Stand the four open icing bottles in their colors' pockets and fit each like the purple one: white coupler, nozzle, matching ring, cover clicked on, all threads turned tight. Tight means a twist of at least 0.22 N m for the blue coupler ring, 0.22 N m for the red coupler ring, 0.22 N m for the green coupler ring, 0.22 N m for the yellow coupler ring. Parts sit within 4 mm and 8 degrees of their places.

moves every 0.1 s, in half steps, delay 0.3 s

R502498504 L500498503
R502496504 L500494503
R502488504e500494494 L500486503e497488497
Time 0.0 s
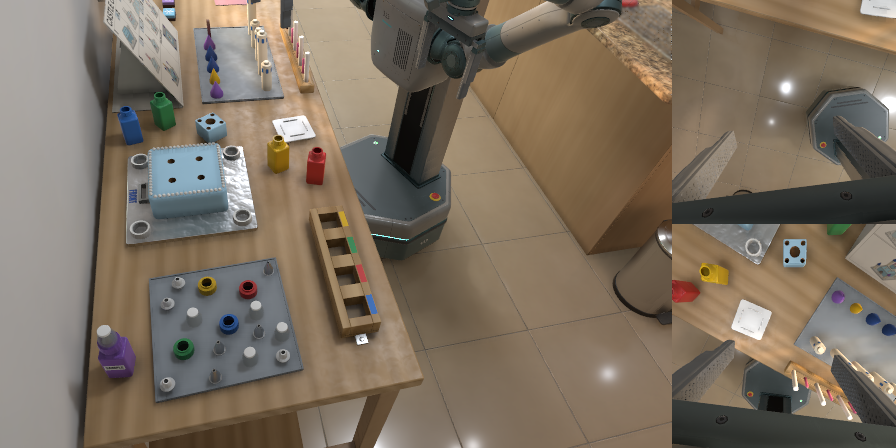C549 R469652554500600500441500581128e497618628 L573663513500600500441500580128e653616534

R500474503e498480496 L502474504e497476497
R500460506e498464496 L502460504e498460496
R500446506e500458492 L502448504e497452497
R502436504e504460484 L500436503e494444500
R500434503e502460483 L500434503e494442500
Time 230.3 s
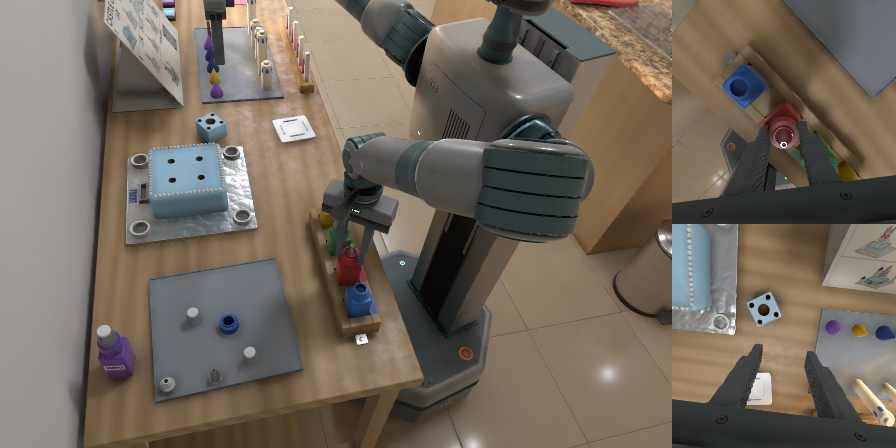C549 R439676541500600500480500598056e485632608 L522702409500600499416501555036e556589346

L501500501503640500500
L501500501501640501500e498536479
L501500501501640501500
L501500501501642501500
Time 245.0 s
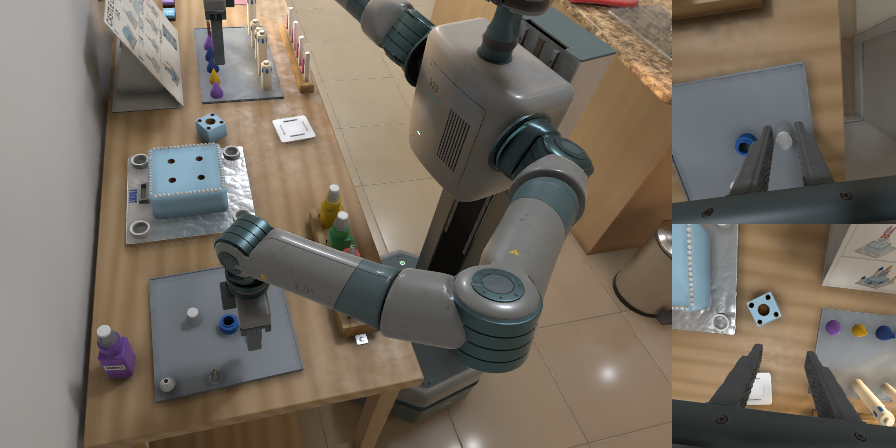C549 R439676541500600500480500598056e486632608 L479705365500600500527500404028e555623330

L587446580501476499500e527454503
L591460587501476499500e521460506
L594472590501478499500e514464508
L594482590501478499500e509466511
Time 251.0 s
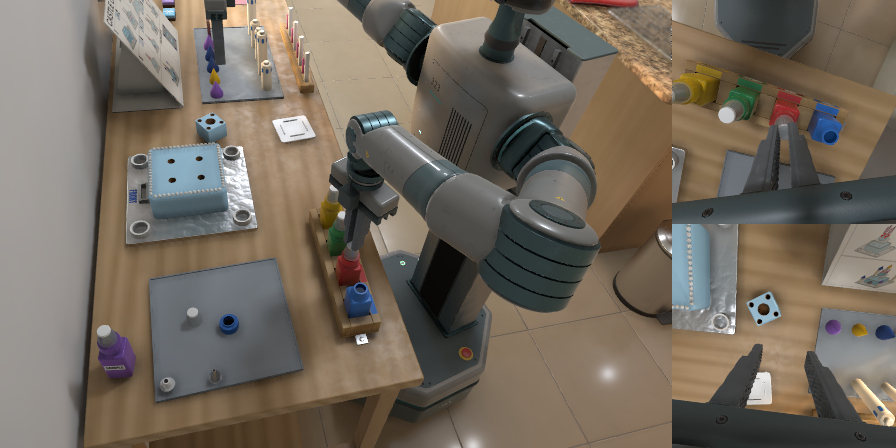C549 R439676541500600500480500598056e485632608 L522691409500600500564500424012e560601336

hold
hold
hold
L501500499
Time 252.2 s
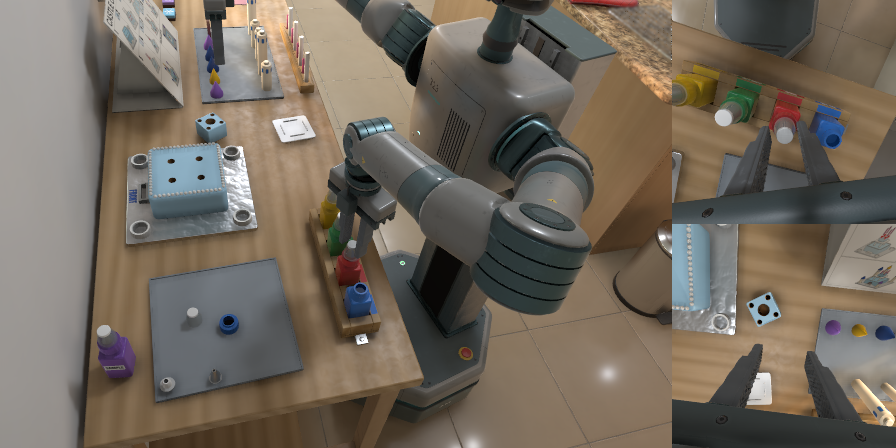C549 R439676541500600500480500598056e485632608 L522694409501600500564500424035e559602336

hold
hold
hold
hold
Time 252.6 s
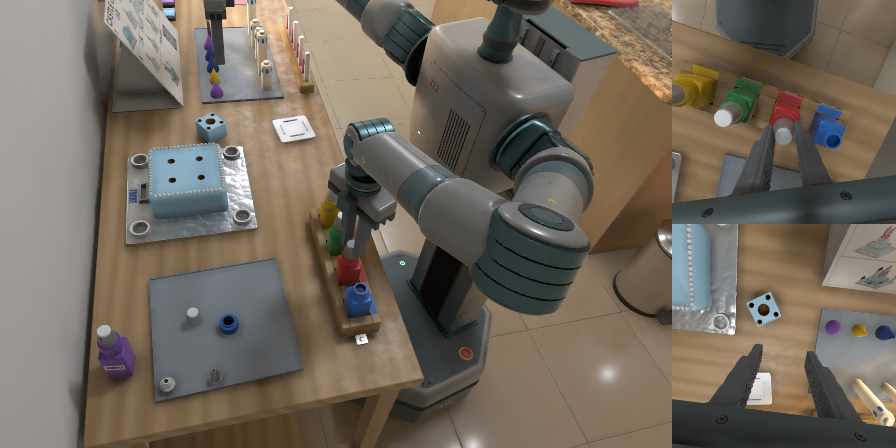C549 R439676541500600500480500598056e485632608 L522694409500600500564500424025e559602336

hold
L501488499
L503478500
L503478500
hold
L504492498
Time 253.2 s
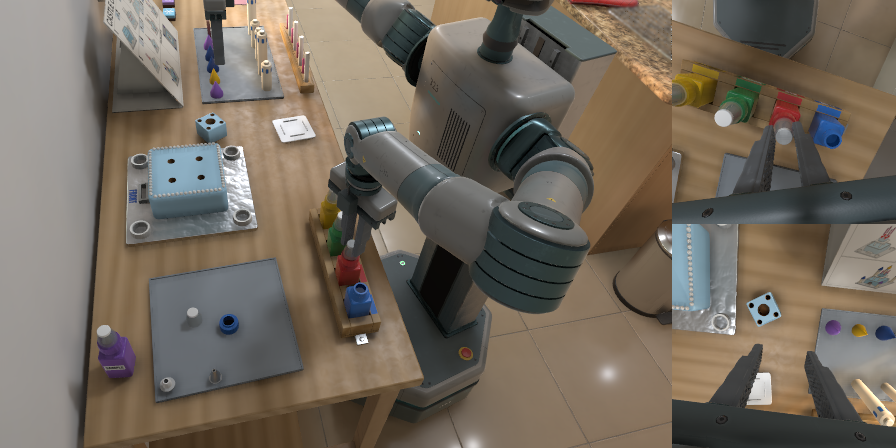C549 R439676541500600500480500598056e485632608 L522693409500600500564499424024e559601336

hold
hold
hold
hold
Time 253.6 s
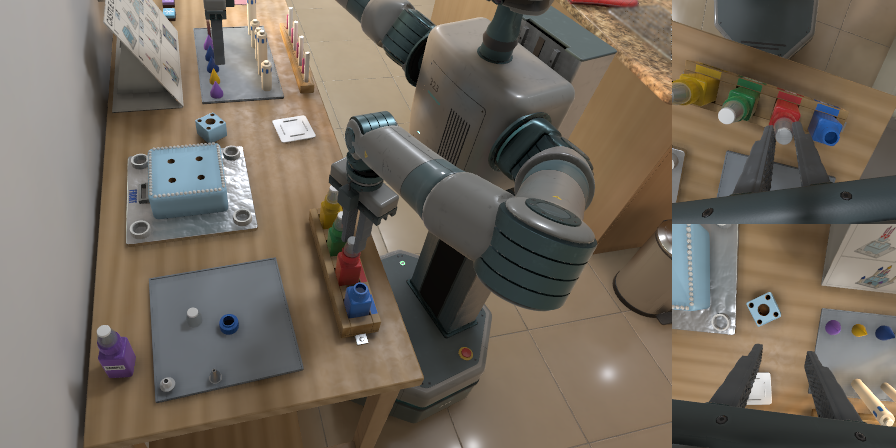C549 R439676541500600500480500598056e485632608 L522691409500600500564500423024e560600336

hold
L501500499
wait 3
L503508500
L503516500
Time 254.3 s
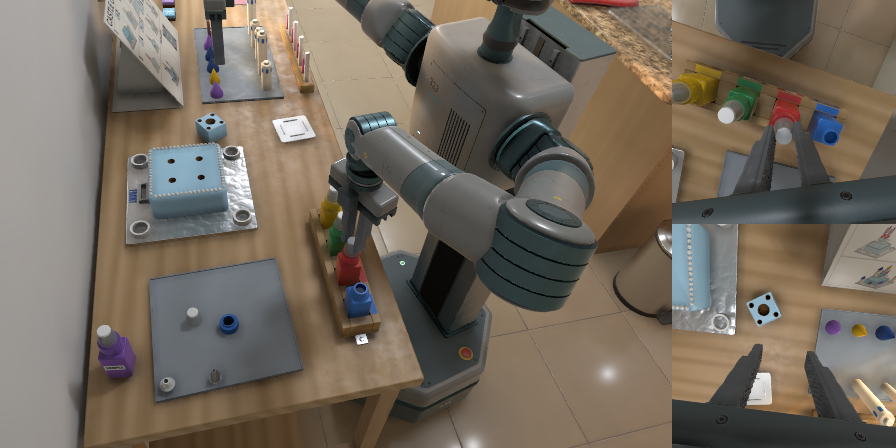C549 R439676541500600500480500598056e485632608 L522691408500600500564500424024e560600336

L503518500
L501514499501500501512
hold
L503502500
hold
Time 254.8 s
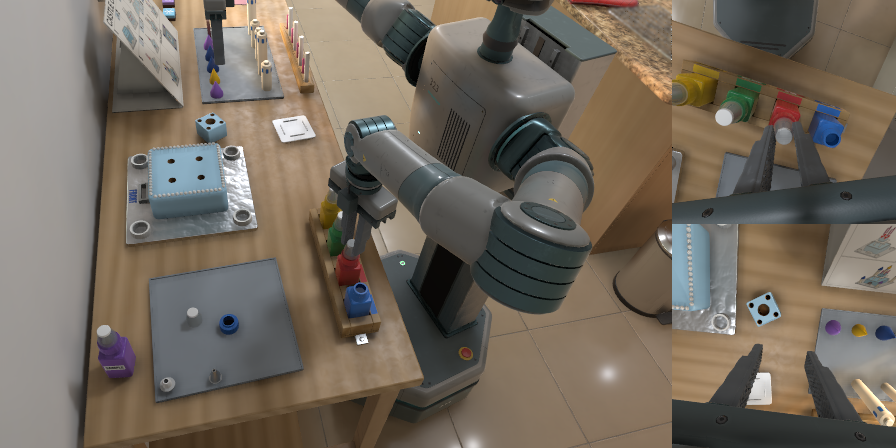C549 R439676541500600500480500598056e485632608 L522694409500600500564499423023e559602336

hold
hold
L503494497
L500472497
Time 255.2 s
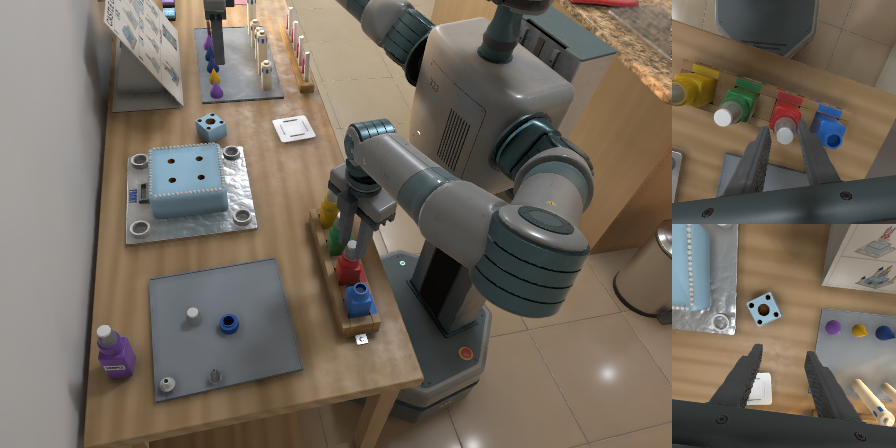C549 R439676541500600500480500598056e485632608 L522694409500600500564500424035e559602336

L491450489e521474503
L461450469500494500500e520484499
L428468445500490500500e512502492
L404486425500484500500e498520490
L392496414500480500500e488526492
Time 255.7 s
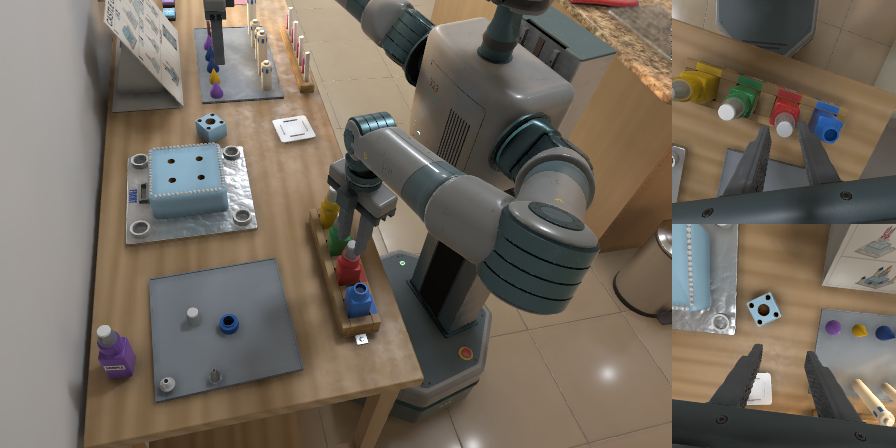C549 R439676541500600500480500598056e485632608 L521689408500600500565500424035e560600336

L390498412500478500500e481526496
L390500412499478501500e475522504
L390500415499478501500
L390500415499478501500
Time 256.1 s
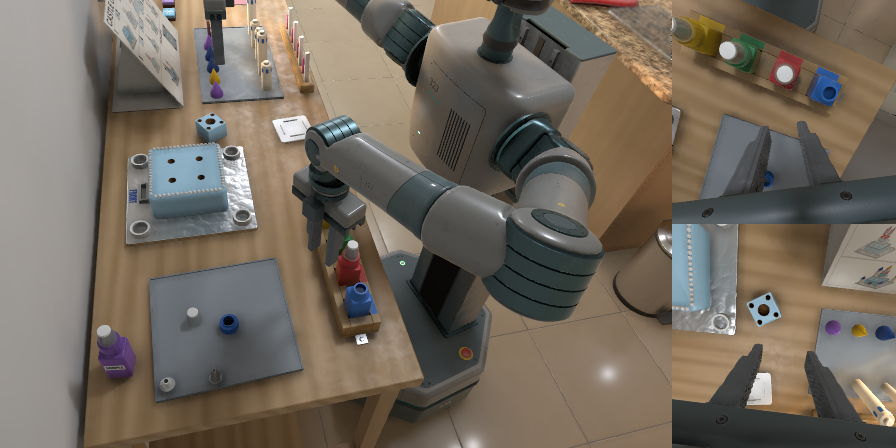C549 R438676541500600500480500598056e485632608 L505687396501600501571500430035e562602334

L389500414499476501500e454524517
L389502414497476503500e449522523
L389504414497478503500e442524528
L390508415497478503500e435530532
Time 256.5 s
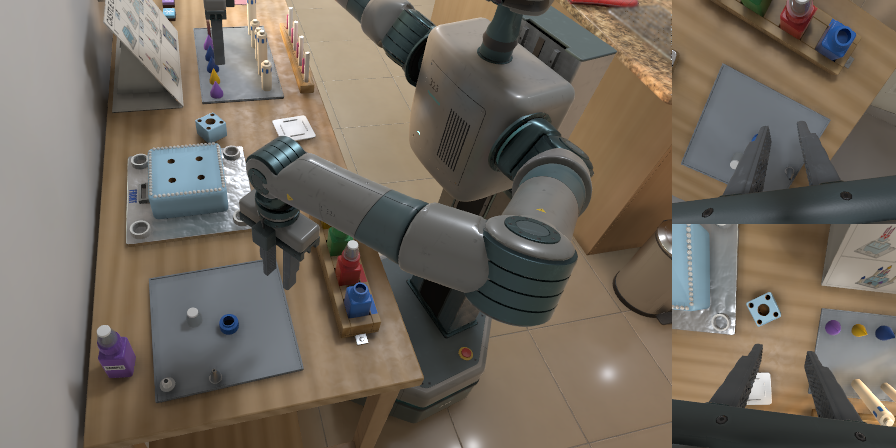C549 R439676541500600500480500598056e485632608 L486687382501600501580500440035e557606335

L390514415499478501500e429538538
L392524417499478501500e423546546
L395536419499478501500e417556551
L399550423497478503500e415564557
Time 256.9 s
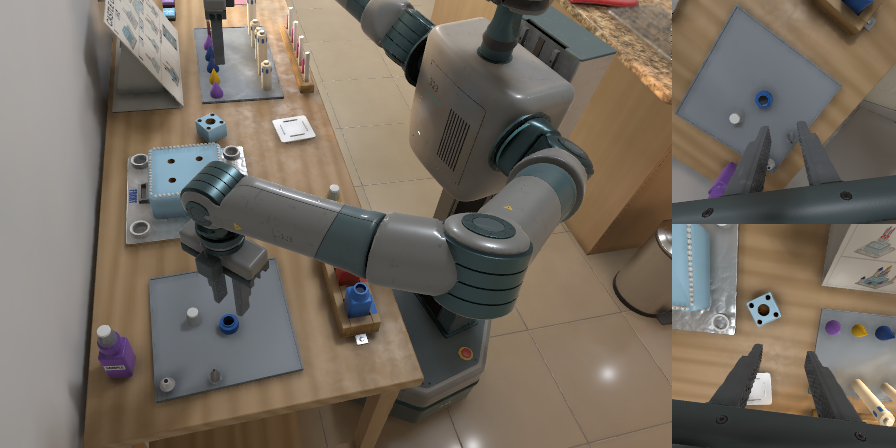C549 R439676541500600500480500598056e485632608 L467687367501600501587500451035e548610339

L412572433497478503500
L428590445497478503500
L455594464497480503500
L477582481497484503500
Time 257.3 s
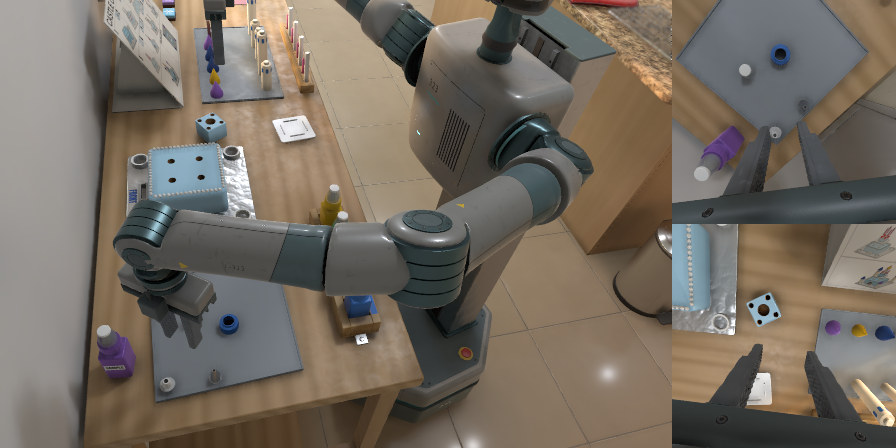C549 R439676541500600500480500598056e485632608 L449694354501600501593499463035e535618347

L494552495
hold
L503506500
hold
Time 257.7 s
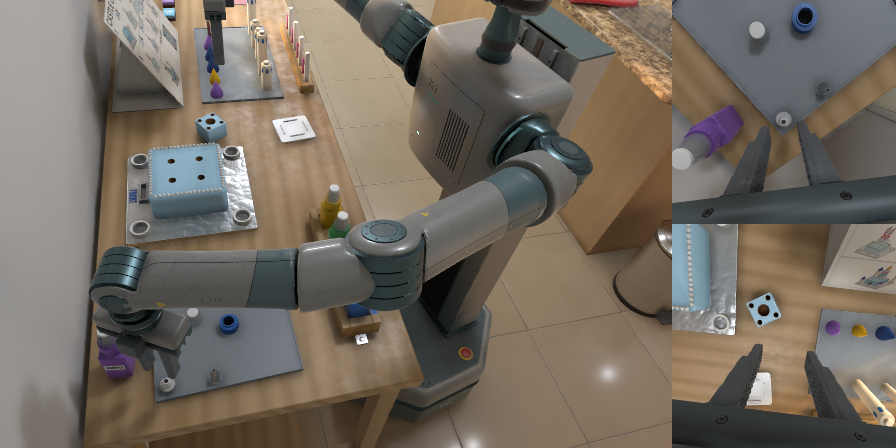C549 R438676541500600500480500598056e485632608 L441709348501600501596500473035e526631353

hold
hold
L503518500500500500495
L503538500e491520510
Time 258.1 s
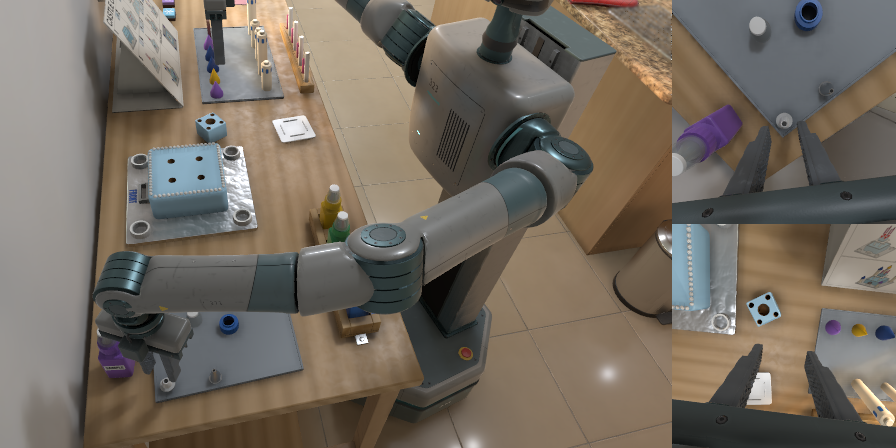C549 R439676541500600500480500598056e486632609 L441710348500600500597500474035e526632353

L503552500e492530509
L503550500e489530509
L504544498
L506534500
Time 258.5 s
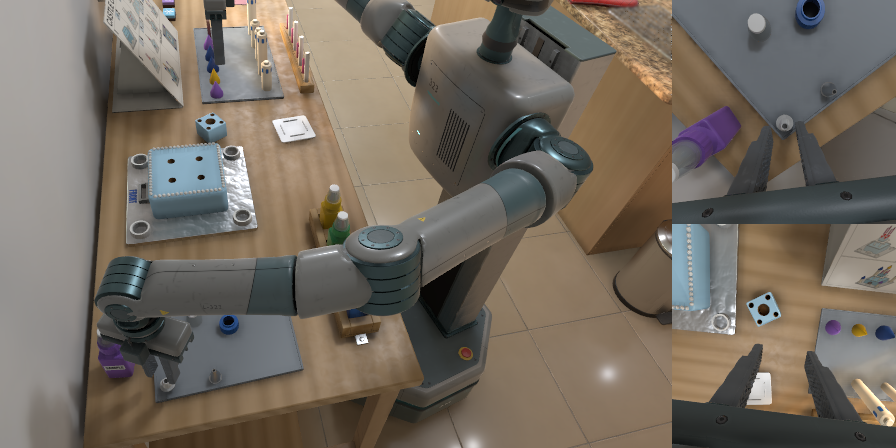C549 R439676541500600500480500598056e485632608 L441715348500600500597500474030e525634353

L504520498
hold
hold
L503498500500500500469
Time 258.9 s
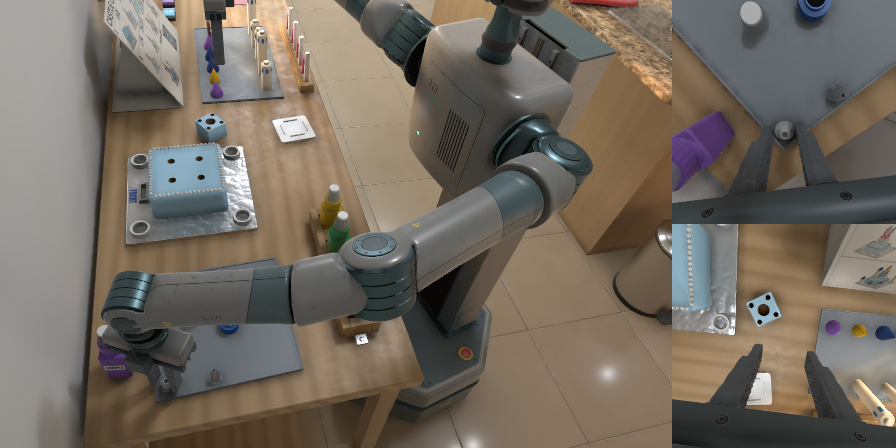C549 R439676541500600500480500598056e485632608 L441722348500600500597500474030e525638353

hold
hold
hold
hold
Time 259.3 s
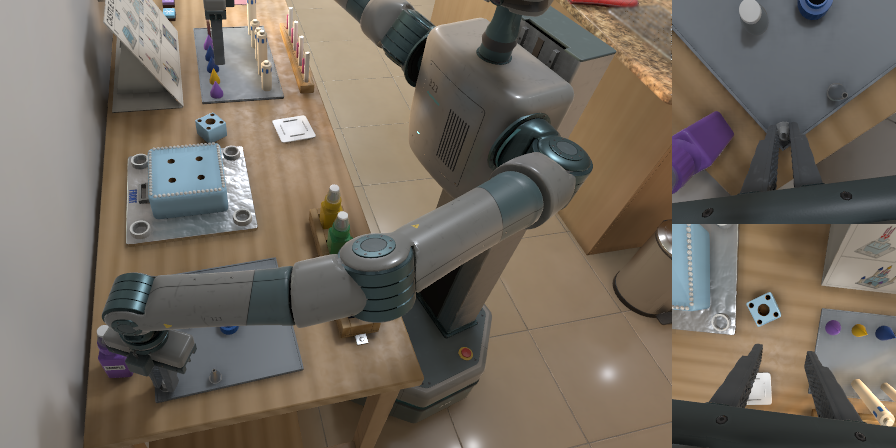C549 R439676541500600500480500598056e485632608 L441723348500600500597500474014e525639353

hold
hold
L504498501
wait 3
L503470500
L506442500
L514406505500496500500
L530386512500490500500e525428485
L550384522500484500500e546414471
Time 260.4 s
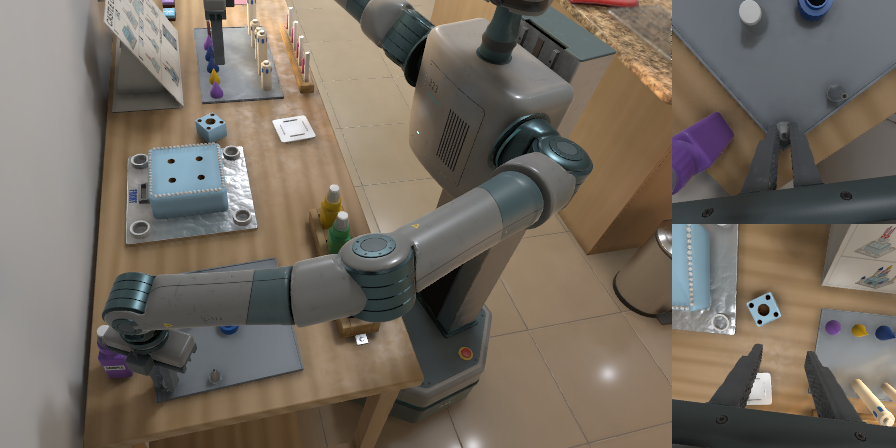C549 R439676541500600500480500598056e485632608 L441722348500600500597500474014e525638353

L572390531500482500500e562412459
L589408542501480499500e572420455
L604424550503480500500e580428451
L614440553503480497500e583438454
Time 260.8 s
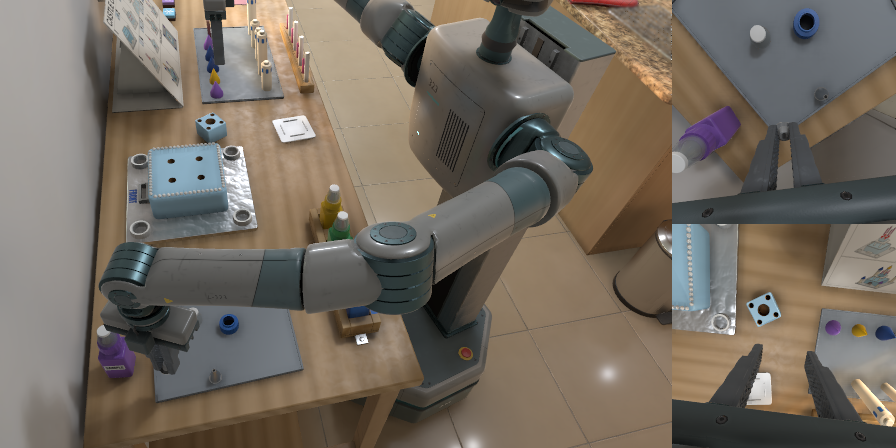C549 R439676541500600500480500598056e485632608 L444705349500600499598500479014e530627350

L620452556503480497500e583448457
L623464556503478497500e581454463
L624472557501478499500e579458467
L625478559501478499500e577464470
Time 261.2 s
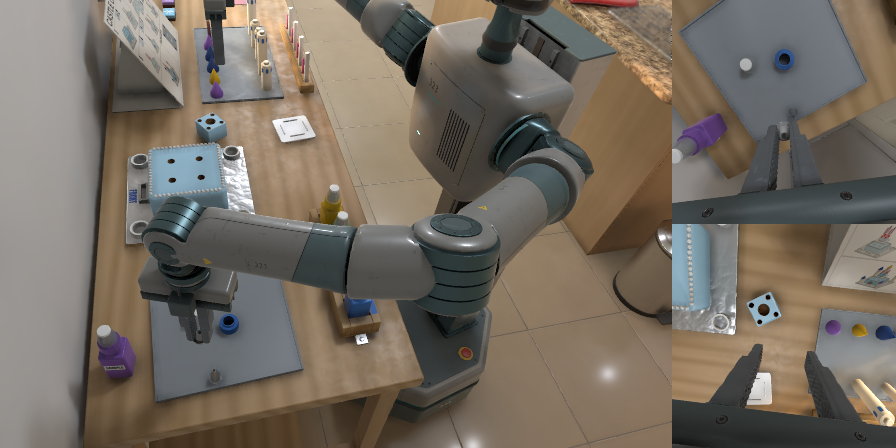C549 R439676541500600500480500598056e485632608 L462690358499600499600501491014e548610339

L626482561501480499500e574468473
L627488560501480499500e570472477
L627492560501480499500e567476480
L627496560503480497500e564478483
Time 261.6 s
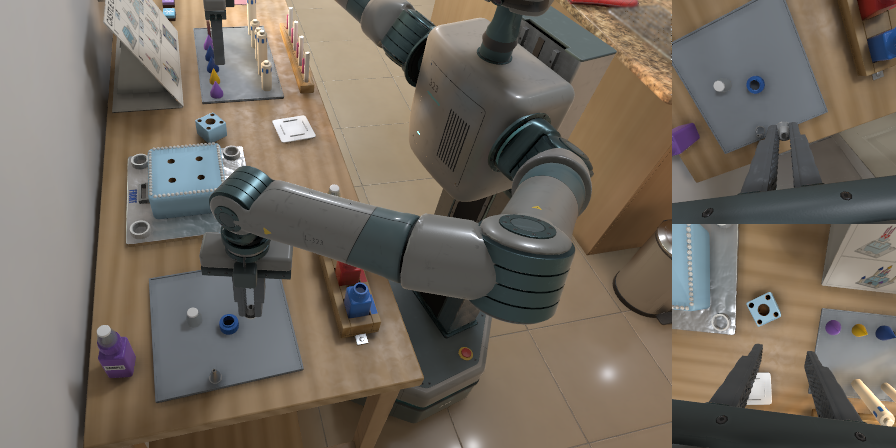C549 R439676541500600500480500598056e485632608 L480686367499600499600501502014e559604335

L627498560503480497500e559480486
L627498560503480497500e556480489
L621498557501480499500e551482492
L604500550501482499500e542486495
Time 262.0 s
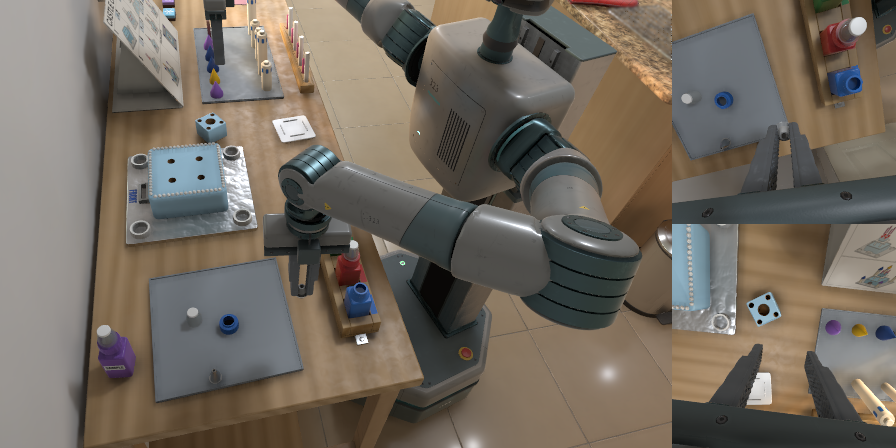C549 R439676541500600500480500598056e485632608 L501684377499600499599501514014e571599331

L582500538501486499500e530490497
L551500525
hold
hold
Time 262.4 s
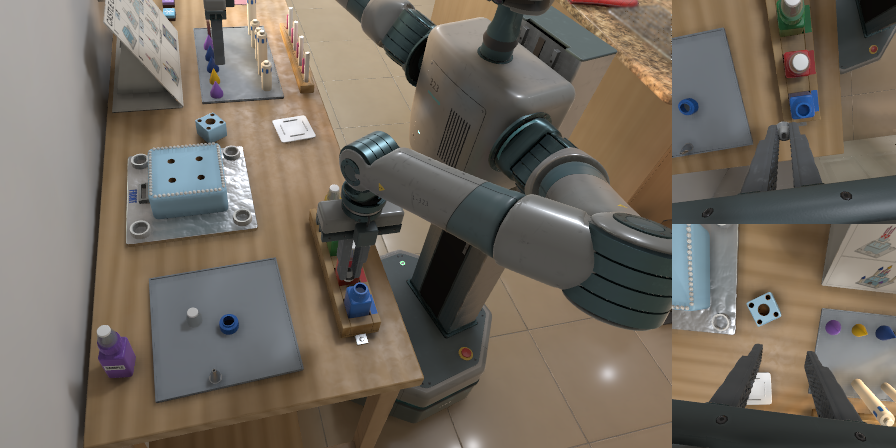C549 R439676541500600500480500598056e485632608 L523684387499600500596501527014e582595330

hold
hold
hold
L503522500
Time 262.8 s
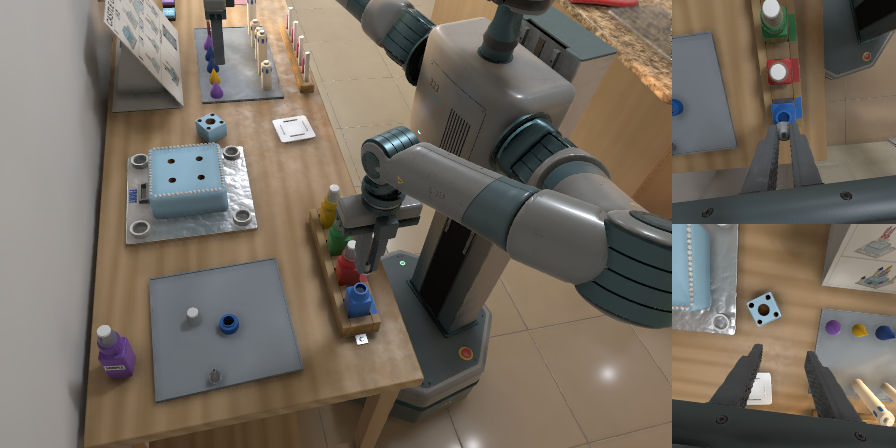C549 R439676541500600500480500598056e485632608 L527684390500600500596500529014e583595329

L503542500
L503556500
L501552499
L503546500e481520496
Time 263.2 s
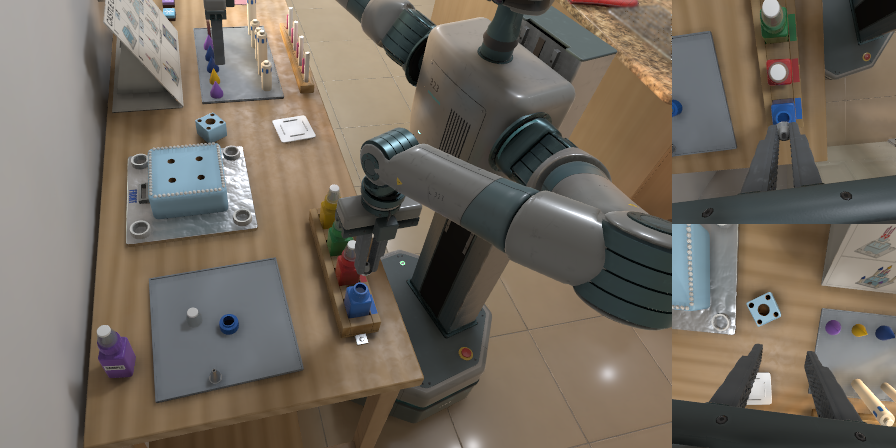C549 R439676541500600500480500598056e485632608 L527687390500600500596500529014e582596329

L503540500e483516498
L503536500
L503532500
L503522500
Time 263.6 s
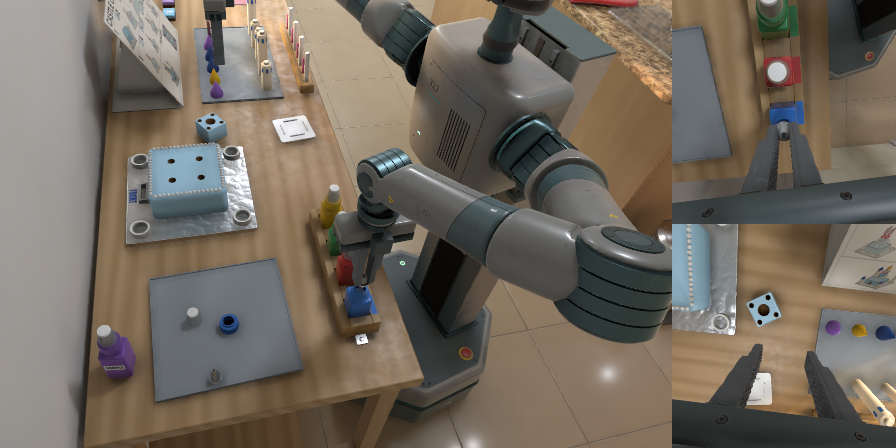C549 R439676541500600500480500598056e485632608 L527695390500600500596500529014e579600328

hold
L503502500
hold
hold
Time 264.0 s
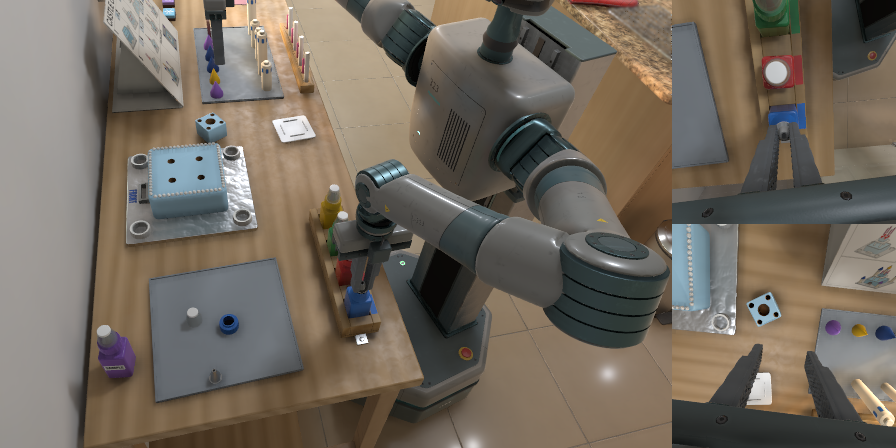C549 R439676541500600500480500598056e485632608 L527700390500600500596500529014e577602328

L503498500500500500513
hold
hold
hold
hold
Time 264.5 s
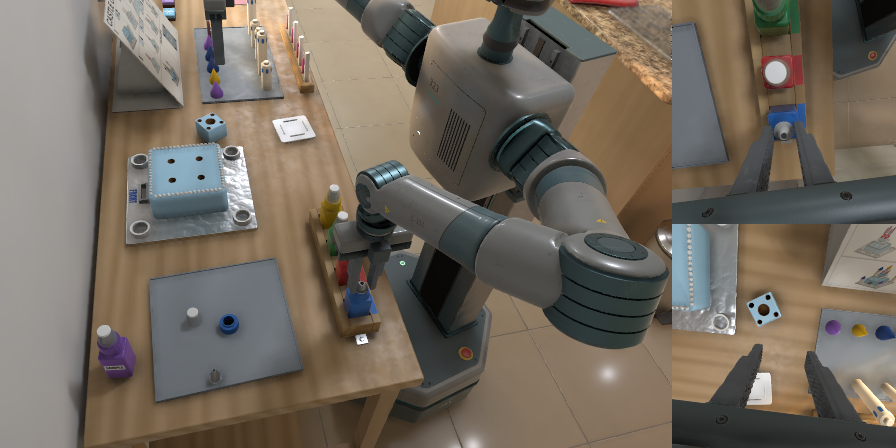C549 R439676541500600500480500598056e485632608 L527700390500600500596500529027e577602328

L501494499
L501472499
L494452495
L464452477
L429466456500498500503e489496506
L401484442500496500500e469506507
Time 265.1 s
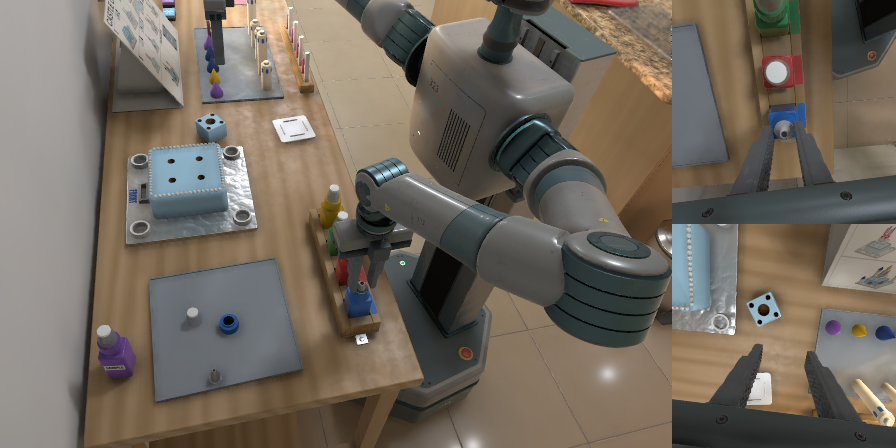C549 R439676541500600500480500598056e485632608 L526696390500600500596500529027e578601328

L388494435500496500506e455512510
L387498434500496500500e449516511
L385500432499496501500e444518514
L387500434499496501500e441520517
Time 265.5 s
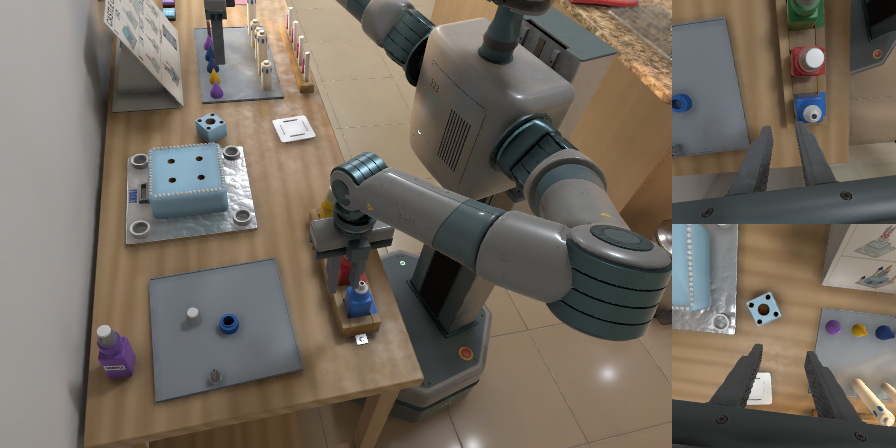C549 R439676541500600500480500598056e485632608 L515692383500600500595500530033e577600329

L387502434499496501504e436522520
L387504434500496503500e433524523
L386510435500496503500
L387520434497494503500
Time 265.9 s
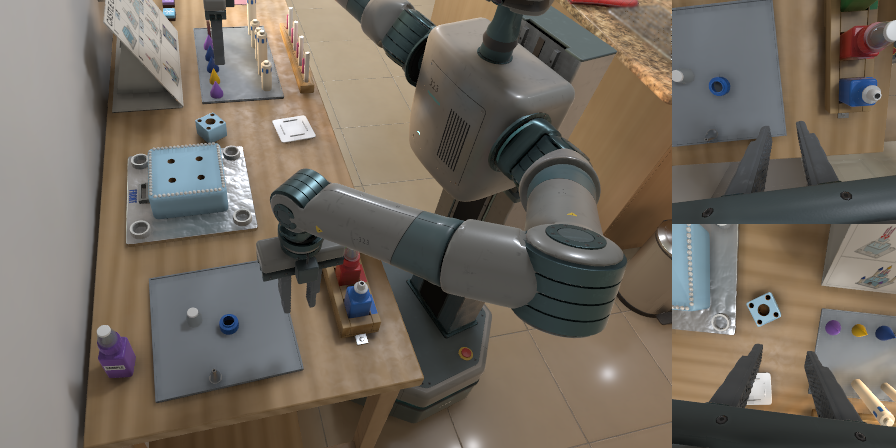C549 R439676541500600500480500598056e485632608 L495692372501600501595499532038e568603331

L391534435
L403556443497496503500e421556530
L419574452499496501500e428562528
L446580467e448554520
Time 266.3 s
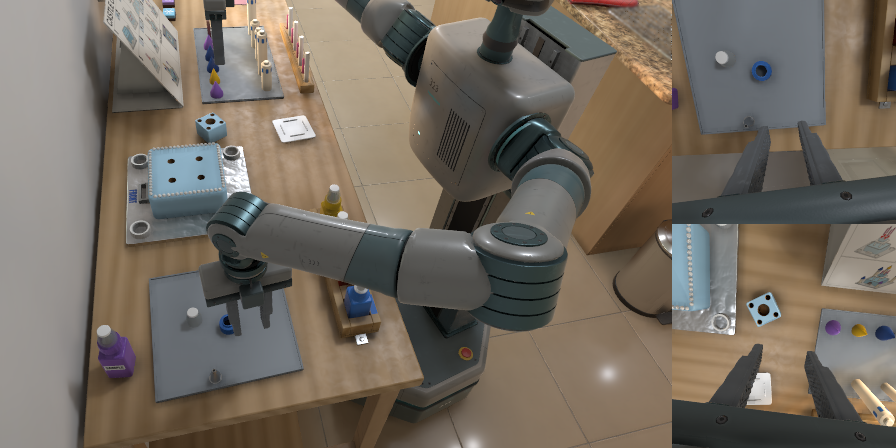C549 R439676541500600500480500598056e485632608 L475694361501600501594499535037e556608335

L471570481e466548510
L491546492497498503500
hold
hold
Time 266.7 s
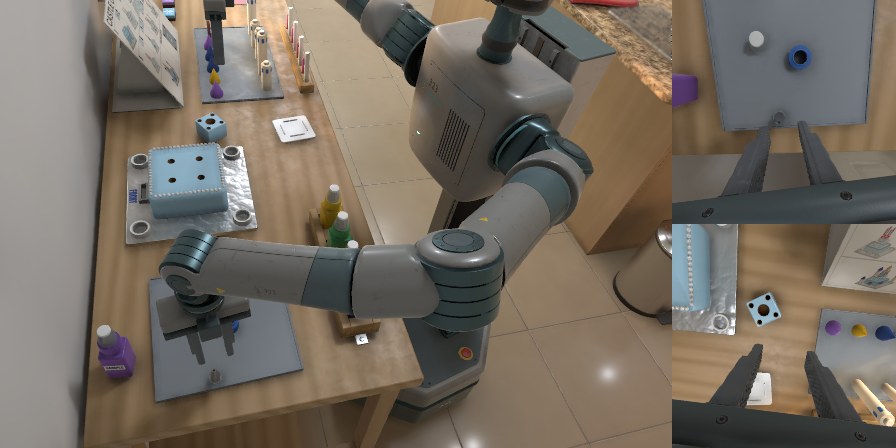C549 R438676541500600500480500598056e485632608 L462706354501600501593499536037e544617339

hold
hold
L501522499501508501497
L503546497501514501500
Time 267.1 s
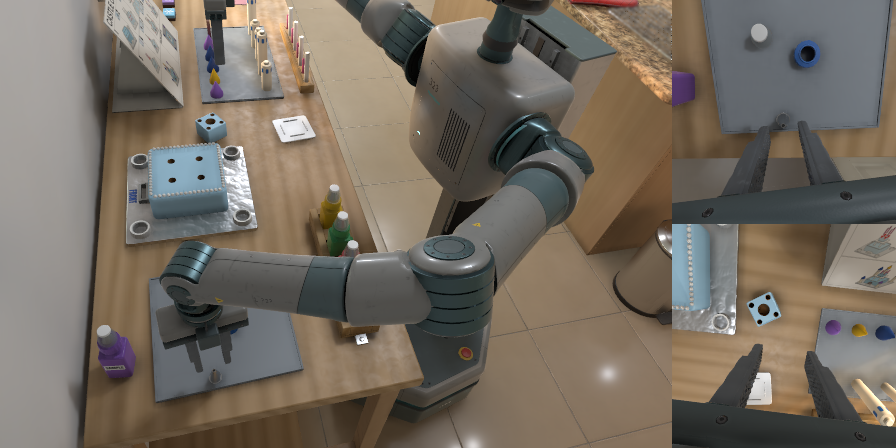C549 R439676541500600500480500598056e486632609 L461710353500600500593500537037e543620339

L504564498500516500500
L503566500500512500500e487538502
L503554500
L503542500
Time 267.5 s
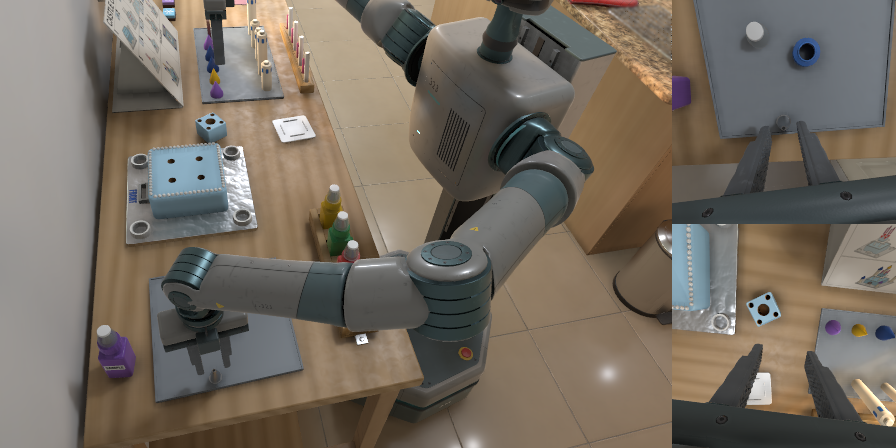C549 R439676541500600500480500598056e486632608 L461715353500600500595500533034e543622339

L503524500
hold
hold
L503498500500500500466
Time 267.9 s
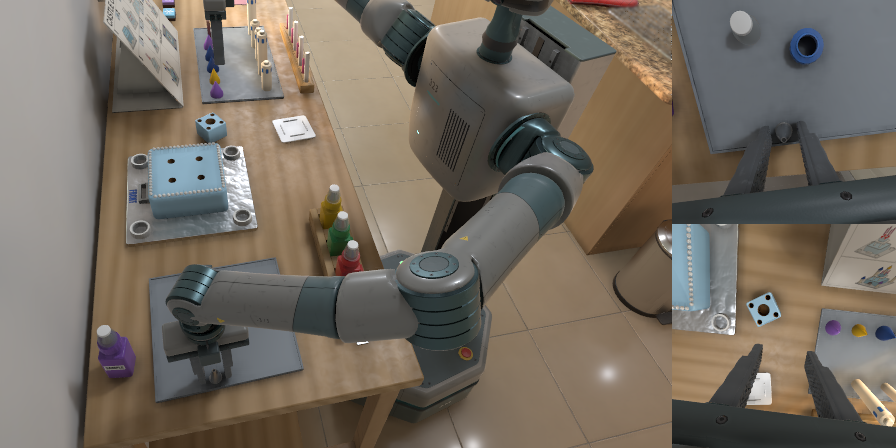C549 R439676541500600500480500598056e485632608 L461724353500600500596500529034e541628339

L503498500
hold
hold
hold
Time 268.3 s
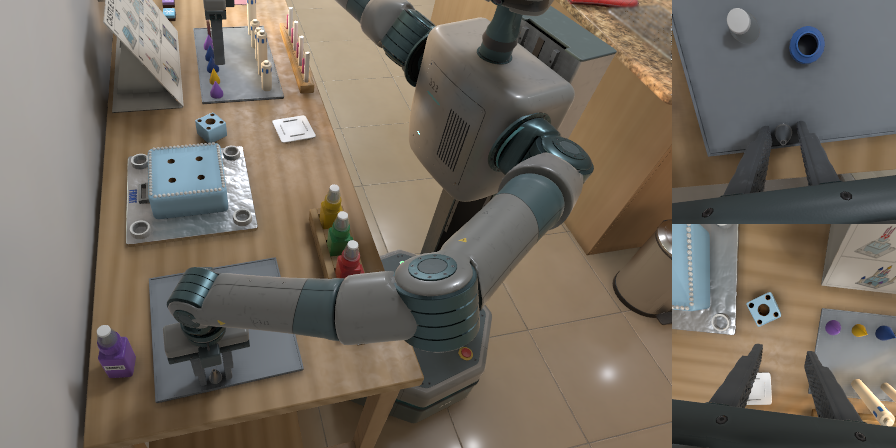C549 R439676541500600500480500598056e486632608 L461725353500600500596500529018e541629339

hold
L503474500
L503446500500498500500
L509414502500490500500e510452504
L517398508500480500500e517442502
L530392514500468500500e528432499
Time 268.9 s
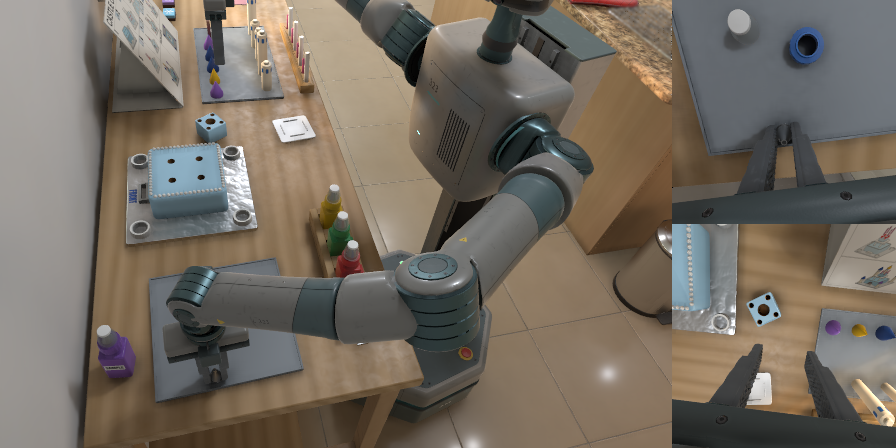C549 R439676541500600500480500598056e485632608 L461722353500600500596500529018e541627339

L543398521500460500500e537432496
L558410529500456500500e545434493
L571422535501454499500e551438489
L582436543501454499500e556442489
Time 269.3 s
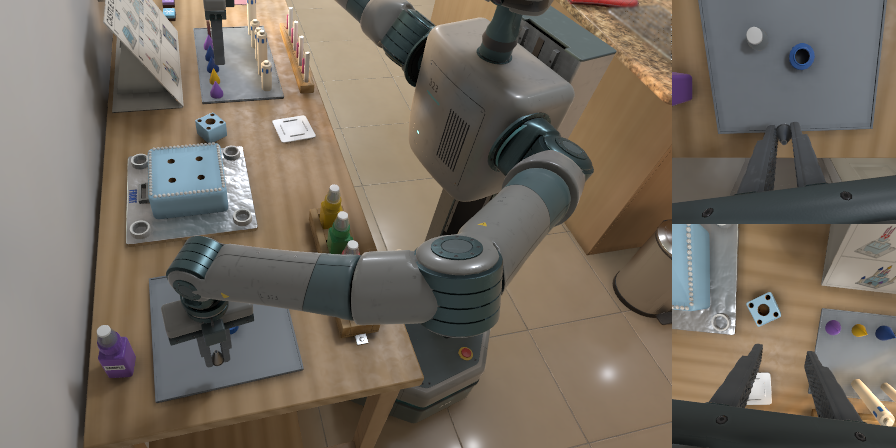C549 R439676541500600500480500598056e486632608 L464707355500600500591500541018e545619338

L587446547501454499500e559446489
L593456550501454499500e558450491
L596464553501454499500e558454491
L598474553501454499500e556458492
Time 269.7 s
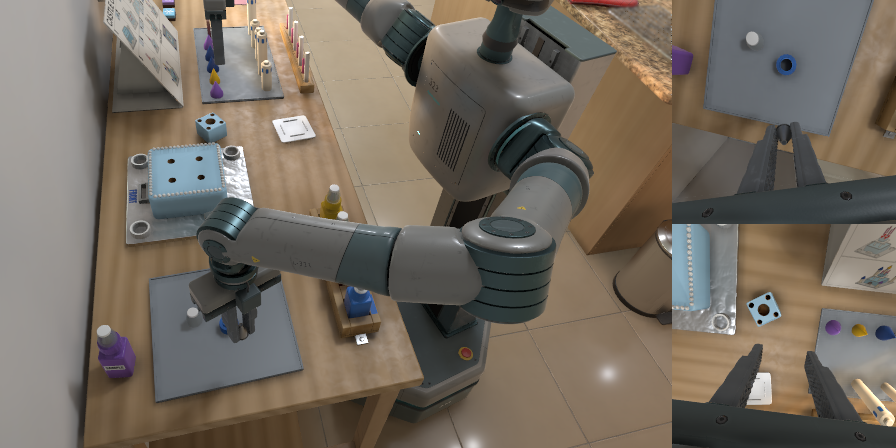C549 R439676541500600500480500598056e485632608 L475694361499600499577501563018e554607336

L600480554501456499500e555462494
L600484554501454499500
L600488554501454499500e550490484
L600492554501454499500
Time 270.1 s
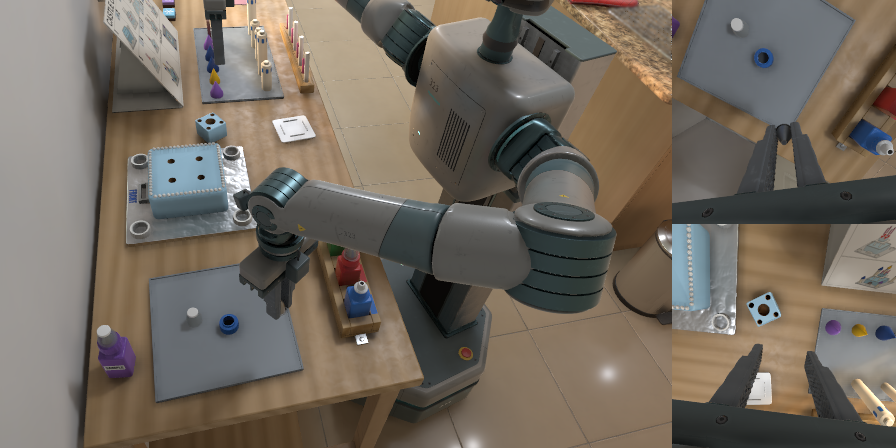C549 R439676541500600500480500598056e485632608 L493688371499600499555501584018e567597334

L600496554501456499500
L601498553501456499500
L598498553501456499500
L587500547501460499500e531476504
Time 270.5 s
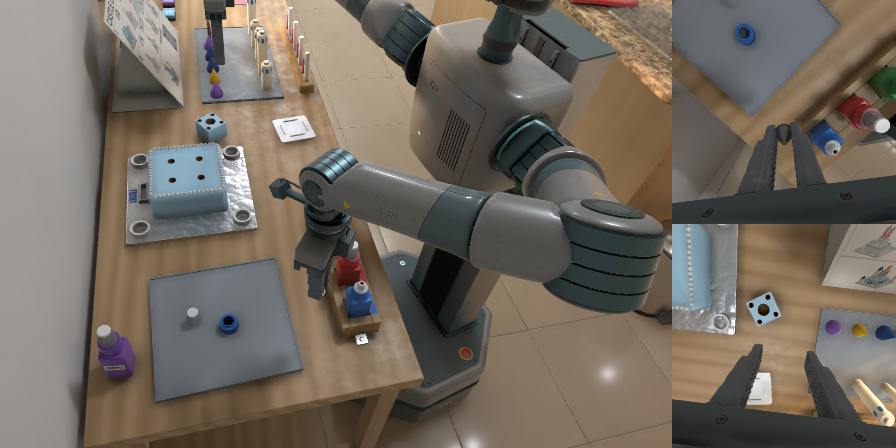C549 R439676541500600500480500598056e485632608 L508686379499600499534501594018e574595333

L571500538501468499500e524478506
L545500522501480499500
hold
hold
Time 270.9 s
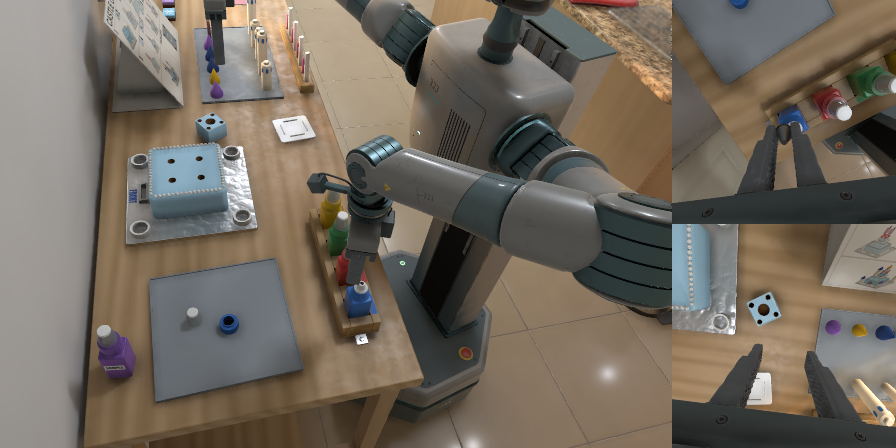C549 R439676541500600500480500598056e485632608 L523686387500600499509501600018e581591332

hold
hold
hold
L503520503
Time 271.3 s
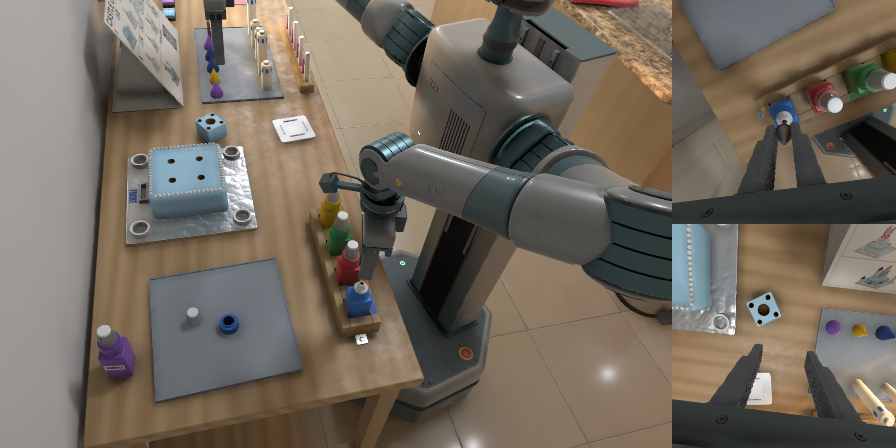C549 R439676541500600500480500598056e485632608 L527686389500600500503500600018e583589333

L502542504e473532486
L500558503e465550479
L500556500e468554479
L501550499e477540484
L503542500
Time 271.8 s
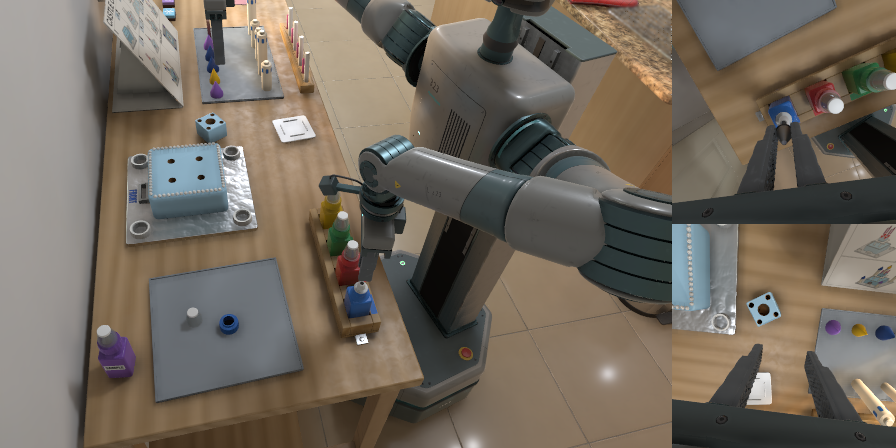C549 R439676541500600500480500598056e485632608 L527689390500600500503500600018e581591333

L504536501
L504534501
hold
L504524501
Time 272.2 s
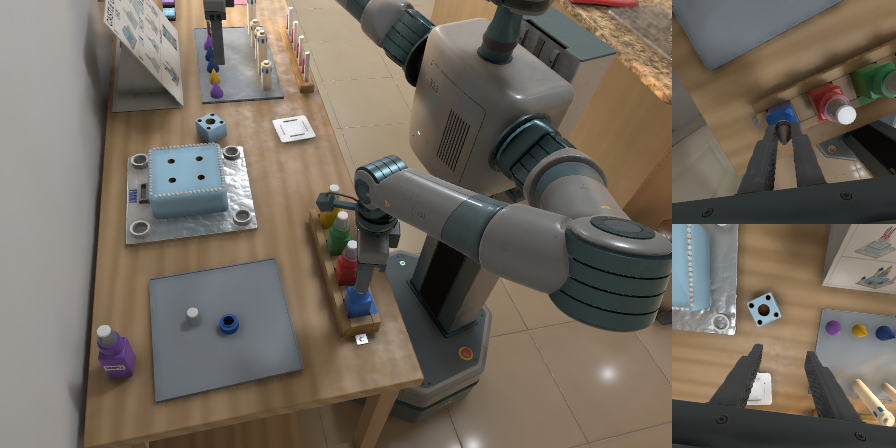C549 R439676541500600500480500598056e485632608 L526698390500600500503500600018e577598330

hold
hold
L506510500503500500513
L506500500
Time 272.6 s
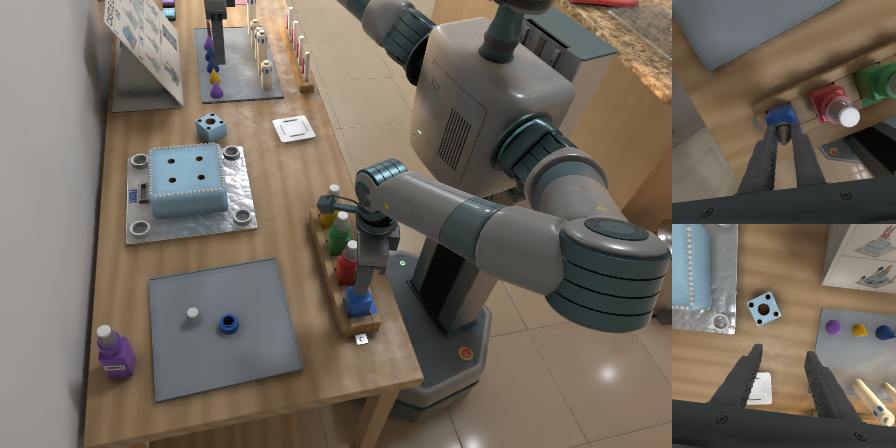C549 R439676541500600500480500598056e485632608 L526700390500600499503501600019e576599330

L504498501
hold
hold
L506492500
L503474497
